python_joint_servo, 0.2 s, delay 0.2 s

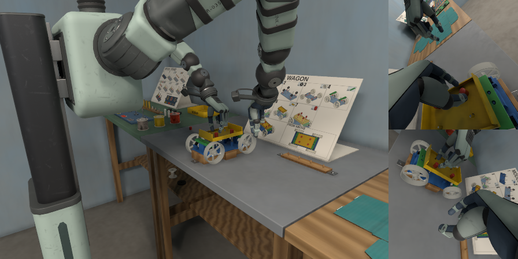R joints 141 47 12 125 7 -6 -84, 422 -200 142, 0 1 -100, 55 84 0, 13, tips 12 21 105, 13 57 105, 5 37 62, -9 34 55. L joints 113 19 44 108 9 -8 -72, 417 -21 110, -14 -5 -99, -25 97 -1, 10, tips 13 -23 105, 12 -55 106, 5 -36 62, -9 -34 55. Torso joints 757. Base. Camera -120 -728 374, 51 81 -28, 84 -54 -4
right.servo_j([2.453, 0.829, 0.217, 2.183, 0.122, -0.097, -1.460])
right.gripper.move(0.013)
right.move_thumb(0.012, 0.021, 0.105)
right.move_index(0.013, 0.057, 0.105)
right.move_middle(0.005, 0.037, 0.062)
right.move_ring(-0.009, 0.034, 0.055)
left.servo_j([1.964, 0.326, 0.772, 1.887, 0.155, -0.147, -1.261])
left.gripper.move(0.010)
left.move_thumb(0.013, -0.023, 0.105)
left.move_index(0.012, -0.055, 0.106)
left.move_middle(0.005, -0.036, 0.062)
left.move_ring(-0.009, -0.034, 0.055)
torso.move(0.757)
base.move(0.000, 0.000, 0.000)

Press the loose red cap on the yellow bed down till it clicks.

right.move_ring(-0.008, 0.034, 0.055)
left.servo_j([1.965, 0.326, 0.772, 1.887, 0.156, -0.148, -1.259])
left.gripper.move(0.000)
left.move_thumb(0.013, -0.036, 0.102)
left.move_index(0.014, -0.043, 0.103)
